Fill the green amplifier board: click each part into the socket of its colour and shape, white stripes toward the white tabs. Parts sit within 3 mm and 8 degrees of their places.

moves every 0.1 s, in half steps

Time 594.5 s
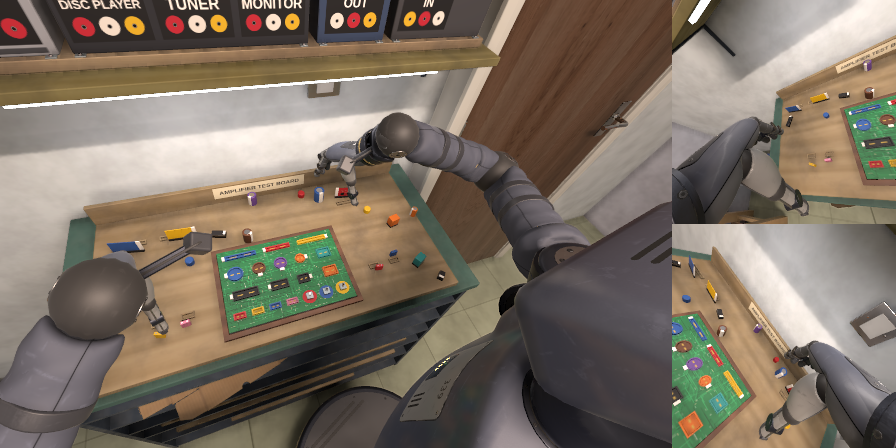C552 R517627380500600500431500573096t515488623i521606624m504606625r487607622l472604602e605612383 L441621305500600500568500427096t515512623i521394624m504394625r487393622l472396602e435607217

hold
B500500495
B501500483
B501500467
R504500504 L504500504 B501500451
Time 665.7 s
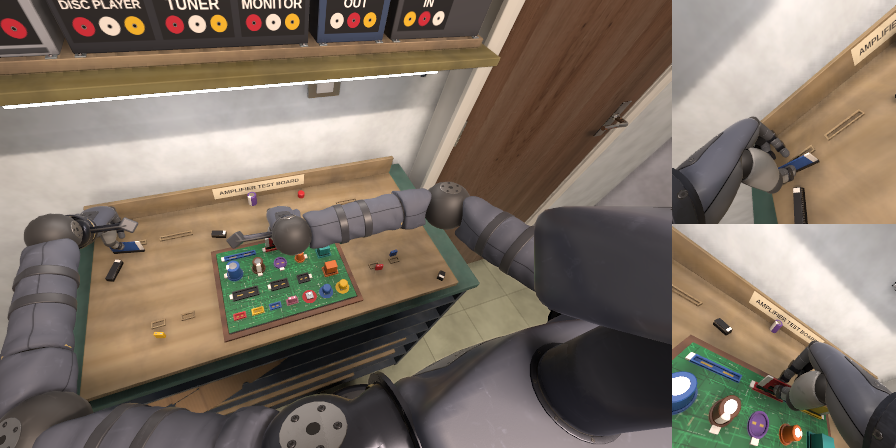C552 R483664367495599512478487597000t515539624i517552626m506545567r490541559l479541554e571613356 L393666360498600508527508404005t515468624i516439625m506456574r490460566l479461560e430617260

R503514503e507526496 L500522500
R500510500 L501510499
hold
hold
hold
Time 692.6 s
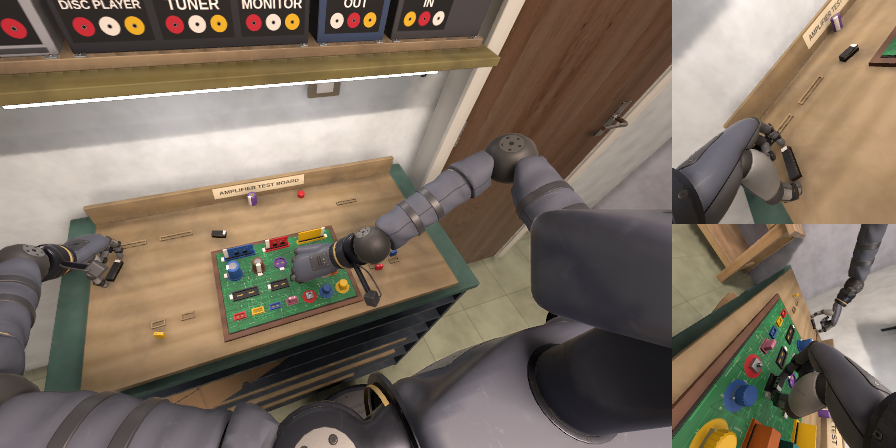C552 R501670346481591538406495465009t517530624i515561625m507545562r490543556l478542551e596591369 L390674346500600503496503400040t515492624i515415625m506457574r490459566l479460559e427597260

R500504503
R500506500500500500500
R501508499
hold
R500508503
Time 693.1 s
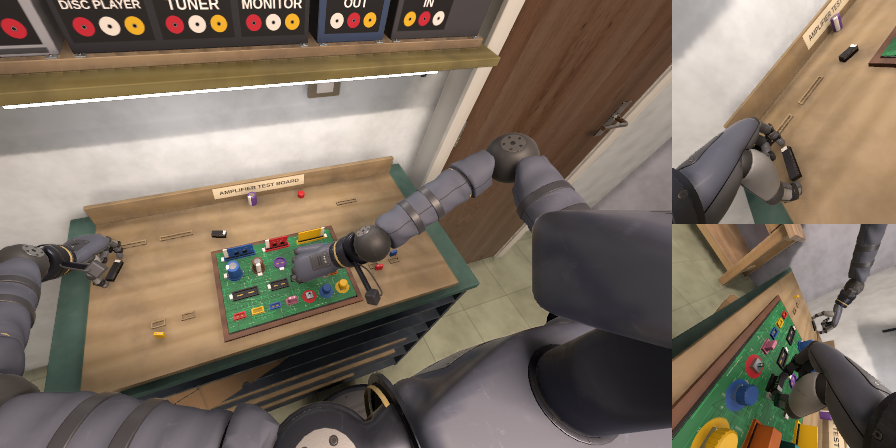C552 R501670346480591537407495464008t515530624i515562625m507545562r490543556l478542551e597590369 L390674346500600503496503400040t515492624i515415625m506457574r490459566l479460559e427597260

hold
hold
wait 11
R500504503
R498502504
R498498504
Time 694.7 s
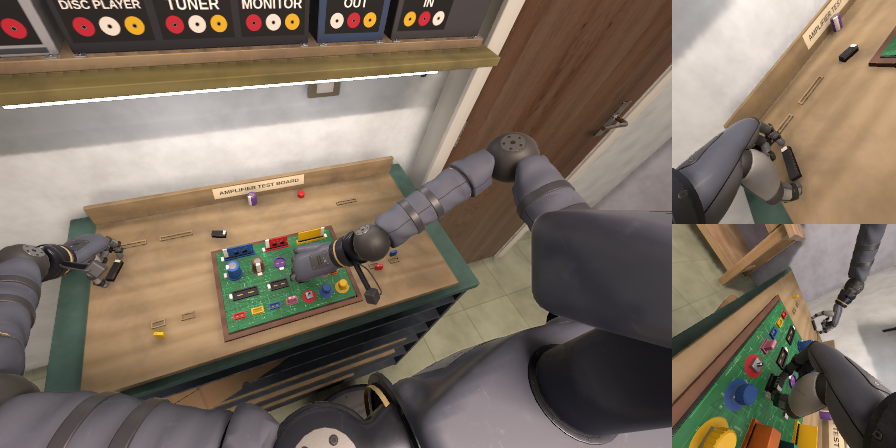C552 R501670346481591537407495464008t517530624i515562625m507545562r490543556l478542551e596590369 L390674346500600503496503400040t515492624i515415625m506457574r490459566l479460559e427597260

R498498504
R497502503
R497506503500498500500
R500506500t500513496i502487496
R503508500
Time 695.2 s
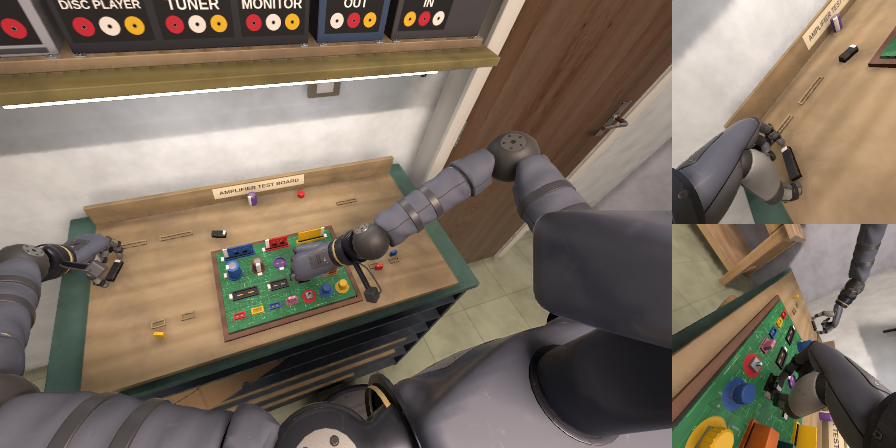C552 R501670346480591537407495464008t516530624i515562625m507545562r490543556l478542551e596589369 L390674346500600503496503400040t515492624i515415625m506457574r490459566l479460559e427597260

hold
R500508503
hold
hold
R498506504
hold
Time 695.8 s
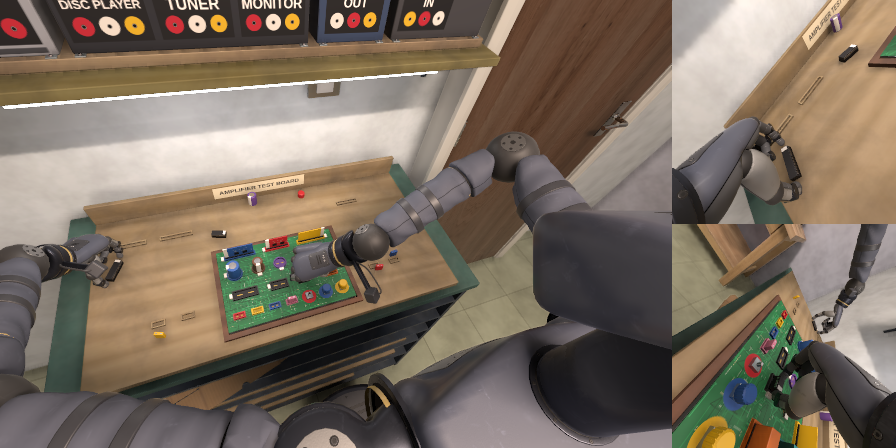C552 R501670346481591537407495464008t515530623i515562625m507545562r490543556l478542551e596590369 L390674346500600503496503400040t515492624i515415625m506457574r490459566l479460559e427597260

R500506503
hold
hold
hold
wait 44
Rt503512497i502486495
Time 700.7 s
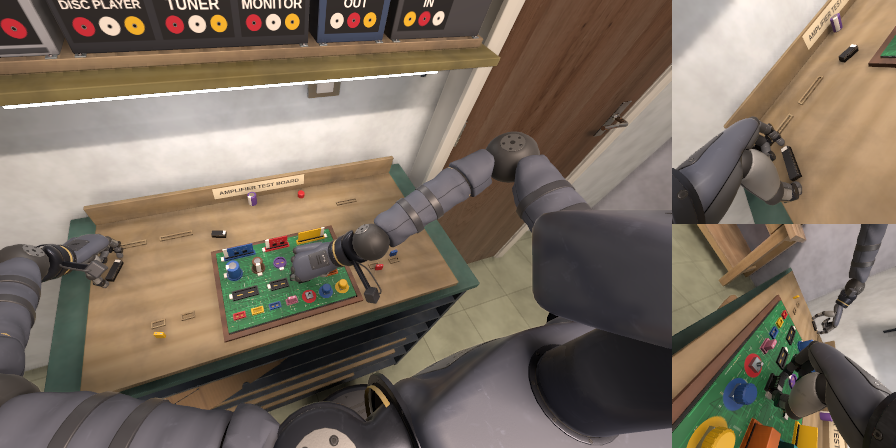C552 R501670346480591537407495464008t515530623i515562625m507545562r490543556l478542551e596590369 L390674346500600503496503400040t515492624i515415625m506457574r490459566l479460559e427597260

hold
hold
hold
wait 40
R503502500
R504500499
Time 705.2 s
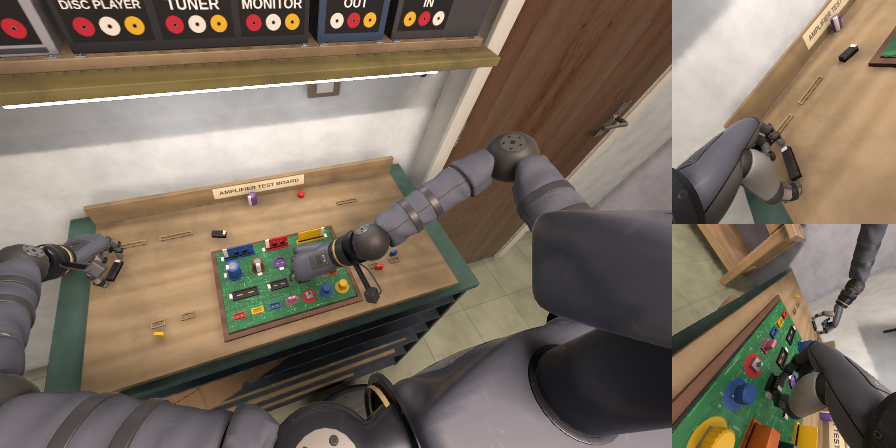C552 R501670346481591537407495464008t515530624i515562625m507545562r490543556l478542551e596590369 L390674346500600503496503400040t515492624i515415625m506457574r490459566l479460559e427597260

hold
hold
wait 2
R501500499
R501502499
hold
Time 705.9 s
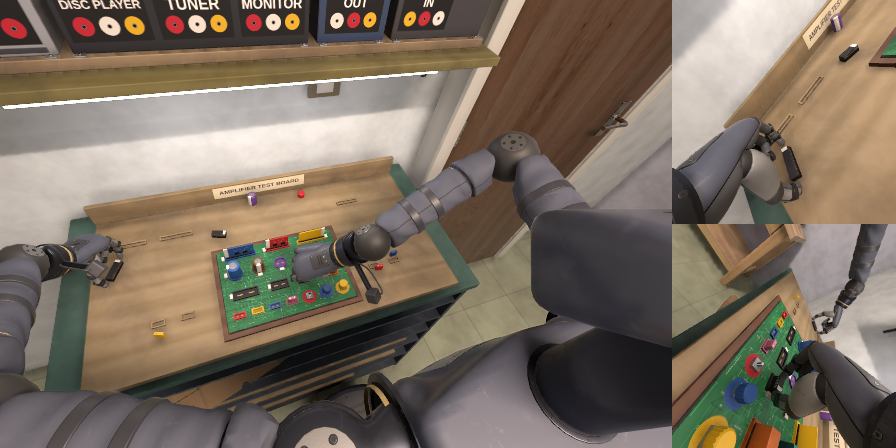C552 R502670346480591537407495464009t516530624i515561625m507545562r490543556l478542551e597590369 L390674346500600503496503400040t515492624i515415625m506457574r490459566l479460559e427597260

hold
R501502499
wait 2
R501504499
R500506500
R500506500
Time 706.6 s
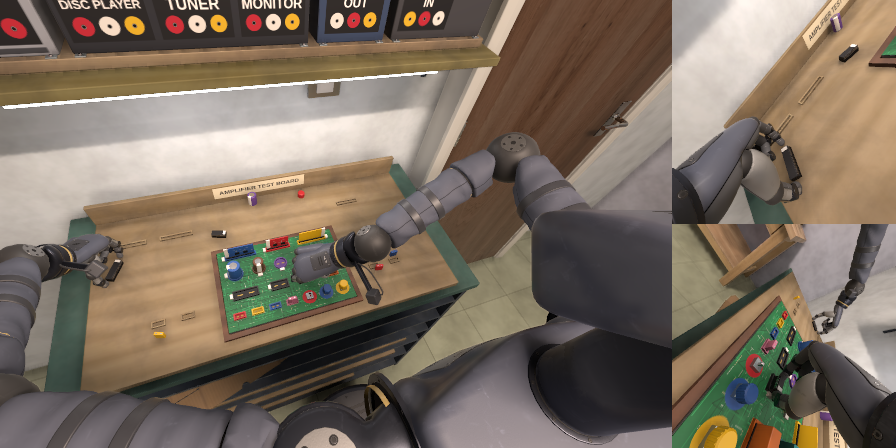C552 R502670346480591537407495464009t515530624i515561625m507545562r490543556l478542551e597590369 L390674346500600503496503400040t515492624i515415625m506457574r490459566l479460559e427597260

hold
hold
R500506500
hold
hold
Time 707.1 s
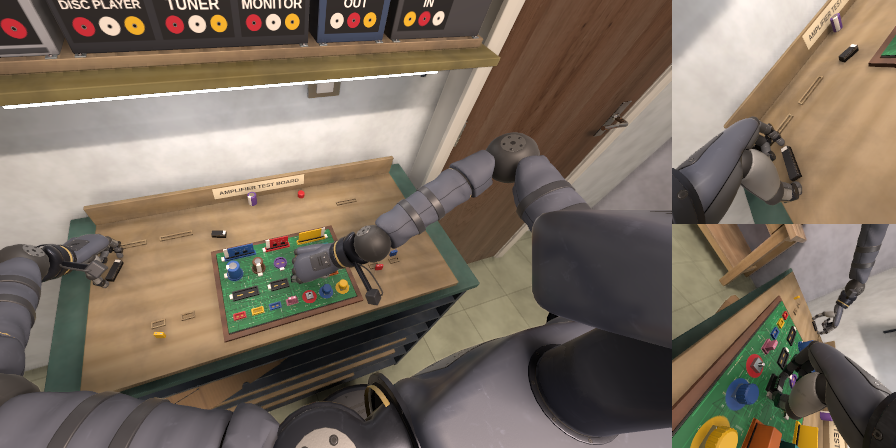C552 R502670345481591537407495464008t514530624i515562625m507545562r490543556l478542551e597590369 L390674346500600503496503400040t515492624i515415625m506457574r490459566l479460559e427597260

hold
hold
Rt505512497
hold
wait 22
Rt506512497i502487496
